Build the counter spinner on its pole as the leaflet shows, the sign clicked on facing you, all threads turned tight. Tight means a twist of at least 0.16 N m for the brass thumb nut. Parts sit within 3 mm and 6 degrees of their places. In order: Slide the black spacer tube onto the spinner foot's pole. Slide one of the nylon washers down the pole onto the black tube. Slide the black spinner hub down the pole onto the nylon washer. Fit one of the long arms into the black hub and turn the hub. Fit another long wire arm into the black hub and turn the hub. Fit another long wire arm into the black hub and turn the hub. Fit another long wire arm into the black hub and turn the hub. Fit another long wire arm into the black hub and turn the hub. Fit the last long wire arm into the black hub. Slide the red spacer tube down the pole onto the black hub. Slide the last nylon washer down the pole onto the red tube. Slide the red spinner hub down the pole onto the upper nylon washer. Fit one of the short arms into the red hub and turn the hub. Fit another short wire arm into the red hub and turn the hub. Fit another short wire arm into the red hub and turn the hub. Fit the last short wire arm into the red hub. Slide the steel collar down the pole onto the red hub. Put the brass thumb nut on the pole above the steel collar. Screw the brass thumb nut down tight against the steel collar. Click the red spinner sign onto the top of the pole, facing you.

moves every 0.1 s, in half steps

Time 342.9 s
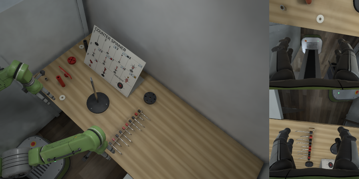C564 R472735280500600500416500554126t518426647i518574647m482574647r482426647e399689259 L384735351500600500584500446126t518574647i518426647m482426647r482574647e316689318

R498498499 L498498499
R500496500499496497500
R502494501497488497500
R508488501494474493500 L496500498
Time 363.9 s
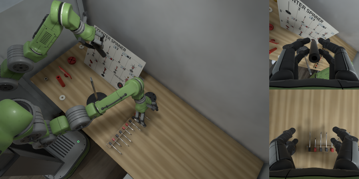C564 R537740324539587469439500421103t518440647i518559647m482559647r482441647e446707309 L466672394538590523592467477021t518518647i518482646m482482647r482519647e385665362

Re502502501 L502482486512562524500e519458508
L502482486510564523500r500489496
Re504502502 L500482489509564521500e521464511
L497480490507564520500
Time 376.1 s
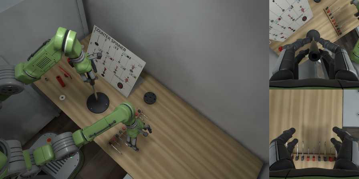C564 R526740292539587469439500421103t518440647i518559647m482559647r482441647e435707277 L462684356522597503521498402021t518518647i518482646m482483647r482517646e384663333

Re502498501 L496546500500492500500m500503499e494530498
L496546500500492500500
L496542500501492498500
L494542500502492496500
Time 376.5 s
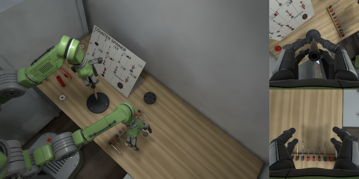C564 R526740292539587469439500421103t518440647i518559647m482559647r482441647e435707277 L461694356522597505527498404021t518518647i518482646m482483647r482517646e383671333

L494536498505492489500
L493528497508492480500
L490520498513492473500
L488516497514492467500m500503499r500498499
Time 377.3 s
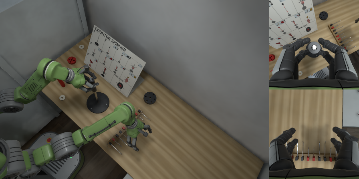C564 R526740292539587469439500421103t518440647i518559647m482559647r482441647e435707277 L460704356556579524538500408021t518518647i518482646m482483646r482517646e367703325

L491522496512492466500
L493534497512492470500
L494554498508490480500m500501500r500499500
L494578498505486489500
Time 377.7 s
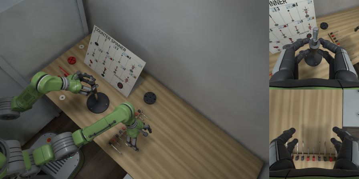C564 R526740292539587469439500421103t518440647i518559647m482559647r482441647e435707277 L459711355570564533544499410021t518518647i518482646m482483646r482517647e357719321

L496596498502484494500
L498604499501484498500
L498604499500484500500m500501500
L498604499500484500500
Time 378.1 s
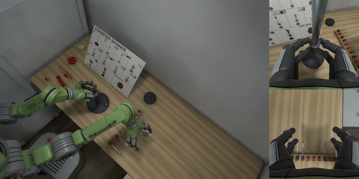C564 R526740292539587469439500421103t518440647i518559647m482559647r482441647e435707277 L459732355566562542554498416021t518518647i518482646m482483646r482518647e350729318

L498592499501486498500
L498570499501490498500m500501500
L496548498m500499500
L498526499m500499500
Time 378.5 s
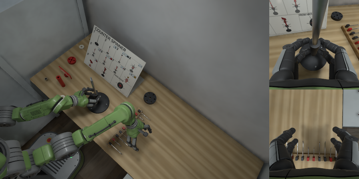C564 R526740292539587469439500421103t518440647i518559647m482559647r482441647e435707277 L459747355563562546560498420021t518518647i518482646m482483647r482518647e347734316

L498510499m500499500
Lm500501500
Lm500501500r500500499
L497498501500498500500
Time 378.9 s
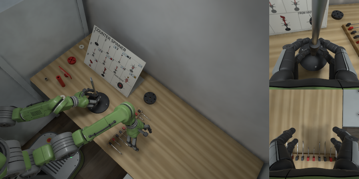C564 R526740292539587469439500421103t518440647i518559647m482559647r482441647e435707277 L459749355563562546560498420021t518518647i518482646m482482647r482517647e347735316

hold
hold
Lt500502501i500497502m500497501r500503502
Lt500516504i500484505m500484504r500516505
Lt500532505i500464505m500464505r500536505
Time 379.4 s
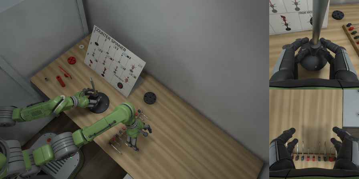C564 R526740292539587469439500421103t518440647i518559647m482559647r482441647e435707277 L459749355563562547561498421038t518527650i518473650m482474649r482527650e347735316

Lt500547500i500452500m500452500r500548500
Lt500537497i500459496m500458496r500541496
Lt500526494i500475494
hold
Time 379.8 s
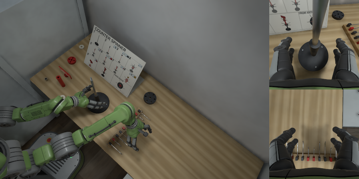C564 R526740292539587469439500421103t518440647i518559647m482559647r482441647e435707277 L459749355563562547561498421124t518570648i518430648m482429648r482570648e347735316

Lt500506498
hold
Lt500499500
L493498495
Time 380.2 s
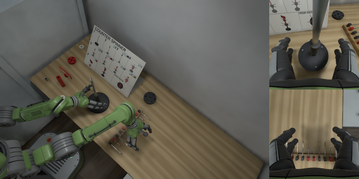C564 R526740292539587469439500421103t518440647i518559647m482559647r482441647e435707277 L459749355563562547561498421126t518575646i518426646m482426647r482573647e347735316

L487494490
L474490483
L463484474
L452482463
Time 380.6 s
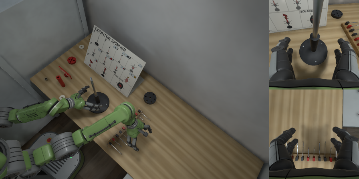C564 R526740292539587469439500421103t518440647i518559647m482559647r482441647e435707277 L453747351563562547561498421126t518574646i518426646m482426647r482573647e343735315

L446478458
L444482451
L445486445
L452492448
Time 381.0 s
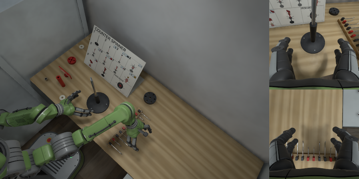C564 R526740292539587469439500421103t518440647i518559647m482559647r482441647e435707277 L442744340563562547561498421126t518574646i518426646m482426647r482573647e333737312

L463498459
L478500476
hold
hold
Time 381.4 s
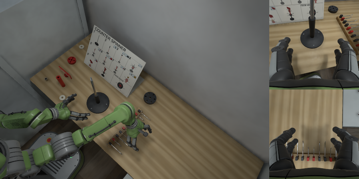C564 R526740292539587469439500421103t518440647i518559647m482559647r482441647e436707277 L438744336563562547561498421126t518574646i518426646m482426647r482573647e329737311

L498498499
hold
B504500500
B514498500
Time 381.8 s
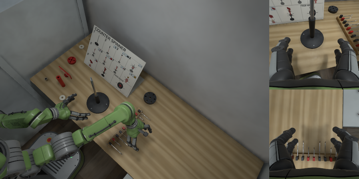C564 R526739292539587470439500421103t518440647i518559647m482559647r482441647e436707277 L439743337563562547561498421126t518574646i518426646m482426647r482573647e329737311

B527497500
B538495500
B543495500
B541495500
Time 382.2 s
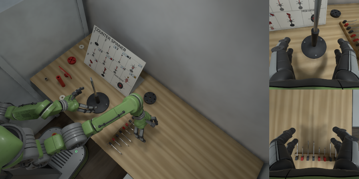C564 R537740305539587469439500421103t518440647i518559647m482559647r482441647e445707288 L450744350563562547561498421126t518574646i518426646m482426647r482573647e339737322

B532496500
B519498500
hold
hold
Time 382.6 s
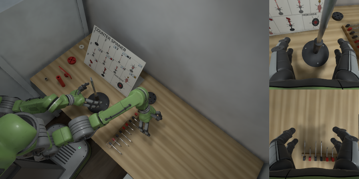C564 R542740310539587469439500421103t518440647i518559647m482559647r482441647e450707295 L454744355563562547561498421126t518574646i518426646m482426647r482573647e344737330

hold
hold
L505504509500500500500
hold
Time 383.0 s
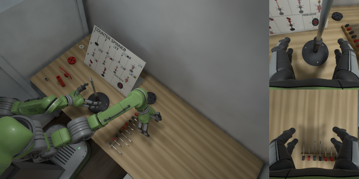C564 R541740310539587469439500421103t518440647i518559647m482559647r482441647e451707295 L454744355563562547561498421126t518574646i518426646m482426647r482573647e344737329

hold
hold
L493496495
hold
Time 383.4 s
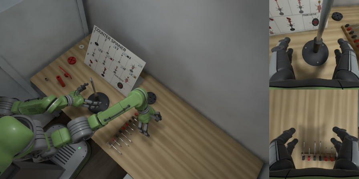C564 R541740310539587469439500421103t518440647i518559647m482559647r482441647e450707295 L453744354563562547561498421126t518574646i518426646m482426647r482573647e344737329

L497498501t500497500i500503500m500503499r500498499
L488494502495500502500t500491500i500509500m500508499r500492499
L474488500490498504500t500488500i500512500m500511499r500489499
L454480503483496506500t500489500i500512500m500512500r500489500
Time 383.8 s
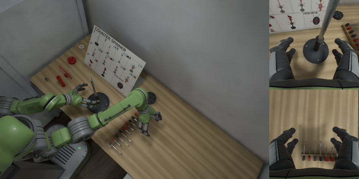C564 R541740310539587469439500421103t518440647i518559647m482559647r482441647e451707295 L451743355562564545561496421115t518565647i518434647m482434647r482566647e343736329

L435474512475494509500t500492500i500512500m500512500r500488500
L423472531469492513500t500494500i500512500m500513500r500488500
L419476551468490515500t500496500i500512500m500512500r500488500
L426484571471490514500t500495500i500512499m500512499r500488499
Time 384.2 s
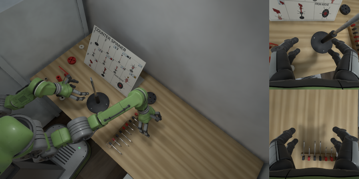C564 R541740310539587469439500421103t518440647i518559647m482559647r482441647e451707295 L434738362553578532567484427089t518556647i518450647m482450646r482550646e338733331

L435492586476490512500t500494500i500512494m500513493r500488494
L443498598480490511500t500492500i500512489m500513489r500488490
L450504603483490510500t500491500i500513486m500513486r500487486
L457508606487490510500t500490496i500511489m500510490r500489489
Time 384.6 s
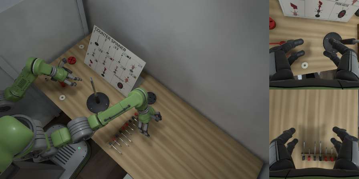C564 R541740310539587469439500421103t518440647i518559647m482559647r482441647e451707295 L423738383546586523572479434063t518546647i518467634m482467634r482533635e340729335

L462510608490490509500t500491492i500504494m500503495r500496494
L467514607493488508500t500491489i500503498m500503498r500497498
L471516609493488508500t500488487r500498499
L475518609494486509500t500489493i500504499m500504499r500496499
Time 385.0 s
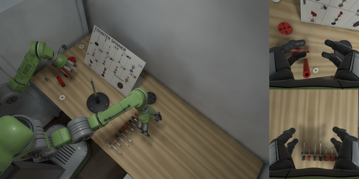C564 R541740310539587469439500421103t518440647i518559647m482559647r482441647e451707295 L416742406539590520578479442045t518532633i518471631m482471631r482529631e345726344

L477518609497486507500t500490500i500515494m500515494r500485494
L481520609498486506500t500504503i500501500m500501500r500499500
L484522608500484506500t500502498i500497501m500497501r500503501
L487524607501480509500t500499495i500495502m500495502r500505502
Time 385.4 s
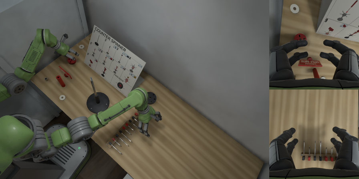C564 R541740310539587469439500421103t518440647i518559647m482559647r482441647e451707295 L413746429532593521585482451040t518530633i518474630m482474630r482526630e351722358

L490526608501478509500t500497496i500496501m500496501r500504501
L495528608503476508500
L498530605505474509500
L502532600509468510500
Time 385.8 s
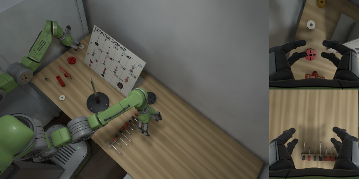C564 R541740310539587469439500421103t518440647i518559647m482559647r482441647e450707295 L411753452521594525594488467039t518528630i518472630m482472630r482528630e358718372

L507534594511462511500
L515536580515458511500
L521536565517454511500
L523532544520454508500
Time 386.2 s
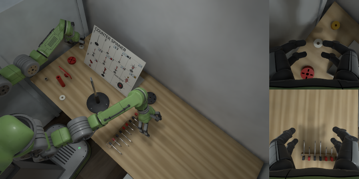C564 R541740310539587469439500421103t518440647i518559647m482559647r482441647e450707295 L413760467505593535600497493040t518528630i518472630m482472630r482528630e366712382

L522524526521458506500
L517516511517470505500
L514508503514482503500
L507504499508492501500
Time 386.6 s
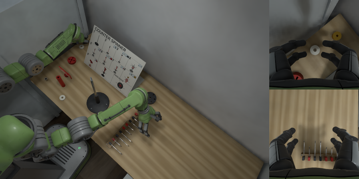C564 R541740310539587469439500421103t518440647i518559647m482559647r482441647e450707295 L417764472492589546599501517040t518528630i518472630m482472630r482528630e373711383

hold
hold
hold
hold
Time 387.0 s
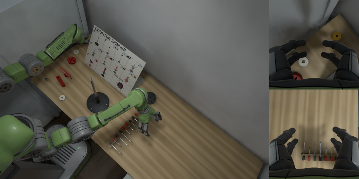C564 R541740310539587469439500421103t518440647i518559647m482559647r482441647e450707295 L417764472492588546599500517040t518528630i518472630m482472630r482528630e373711382

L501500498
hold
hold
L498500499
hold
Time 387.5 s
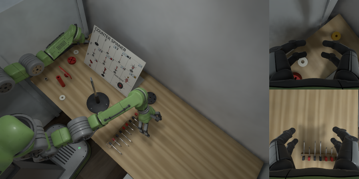C564 R541740310539587469439500421103t518440647i518559647m482559647r482441647e450707295 L417764472492588546599500517040t518528630i518472630m482472630r482528630e374711383

hold
L493498491500502500500
L487498479500506500500
L479500466500512500500
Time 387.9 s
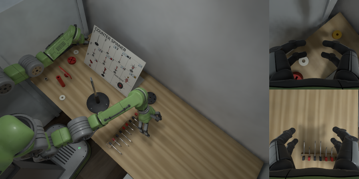C564 R541740310539587469439500421103t518440647i518559647m482559647r482441647e450707295 L417765470493588546599500515040t518528630i518472630m482472630r482528630e372713381

L472498456500516500500
L470500451500516500500
L471500454500516500500
L479500466498512499500
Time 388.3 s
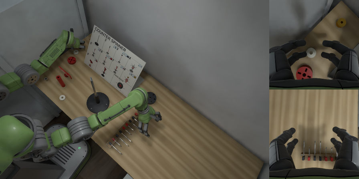C564 R541740310539587469439500421103t518440647i518559647m482559647r482441647e450707295 L411764460498588547600500503040t518528630i518472630m482472630r482528630e364722371

L485500479500508500500
hold
L497500497
hold
